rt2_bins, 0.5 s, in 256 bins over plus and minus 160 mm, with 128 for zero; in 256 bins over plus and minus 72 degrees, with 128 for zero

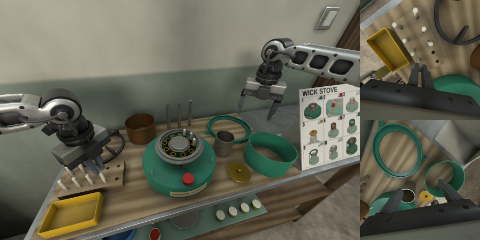R 502 -356 183, 0 0 -100, -59 -81 0, 90. L 409 183 107, 0 0 -100, 80 -60 0, 9. Base. Camera 127 -14 453, 81 -14 -58, -17 -99 0

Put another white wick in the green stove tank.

0 128 128 128 128 128 128 46 130 73 188 128 128 128 240 128 128 128
